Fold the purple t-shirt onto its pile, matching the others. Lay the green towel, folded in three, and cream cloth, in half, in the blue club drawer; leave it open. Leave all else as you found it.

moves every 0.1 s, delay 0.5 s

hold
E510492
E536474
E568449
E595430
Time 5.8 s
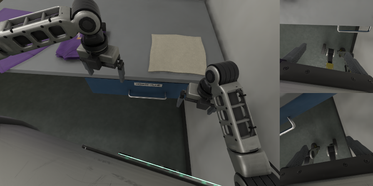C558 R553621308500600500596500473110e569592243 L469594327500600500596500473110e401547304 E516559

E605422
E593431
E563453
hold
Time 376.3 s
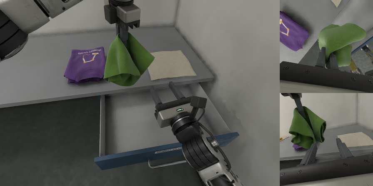C548 R517576328469501595595500531056e578596223 L484556356490599510560514421008e435522307 E500549

R488500503494487492500 L490512493
R489500502494488492500 L490512493
R489501502494488493500 L490512493
R489501502494488493500 L490512494
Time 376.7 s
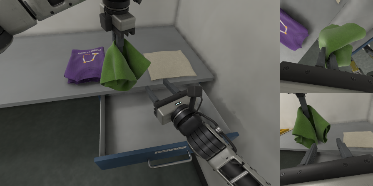C548 R512576329456511589589493545056e589592236 L480561353490599510560514421008e429521306 E500549

R489501502495487492500 L490512494
R489500502495487492500 L490512493
R489500502494488492500e506472530 L490512493
R489501502494488493500 L490512494
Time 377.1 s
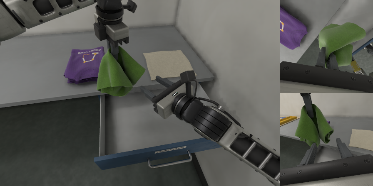C548 R507576331442524578578488562056e598584253 L476565350490599510560514421008e423523304 E500549

R490501502494488493500 L490512494
R491501501494488493500 L490511494
R494499500496492495500 L494507496
hold
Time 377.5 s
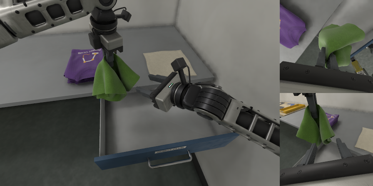C548 R502576332433537564563485576056e602574266 L472571347490599510560514421008e417526302 E500549

hold
hold
hold
hold
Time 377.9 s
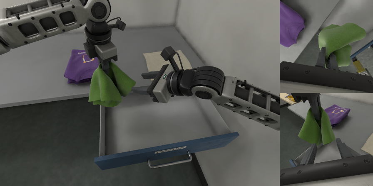C548 R497577332427550548547486587056e602564277 L467576345490599510560514421008e412529300 E500549

hold
hold
hold
hold
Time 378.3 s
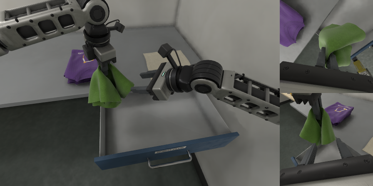C548 R497577332427552545545486588056e602562279 L467577344490599510560514421008e412529300 E500549

hold
hold
hold
hold
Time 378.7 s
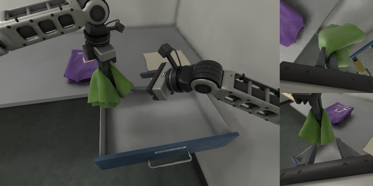C548 R497577332427552545545486588056e602562279 L467577344490599510560514421008e412529300 E500549

hold
hold
hold
hold
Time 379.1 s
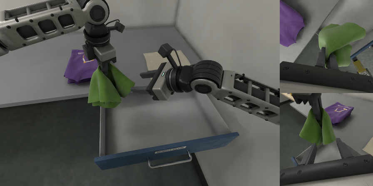C548 R497577332427552545545486588056e602562279 L467577344490599510560514421008e412529300 E500549

hold
hold
hold
hold
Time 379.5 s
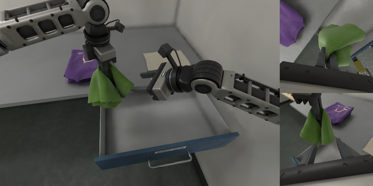C548 R497577332427552545545486588056e602562279 L467577344490599510560514421008e412529300 E500549

hold
hold
hold
hold
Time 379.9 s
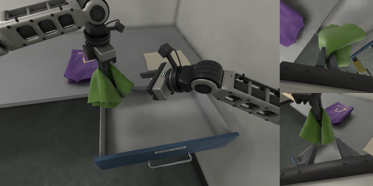C548 R497577332427552545545486588056e602562279 L467577344490599510560514421008e412529300 E500549

R497504504500500500510
R493507508
R487510510
R484511510
R482513510
R482513511
R482512511
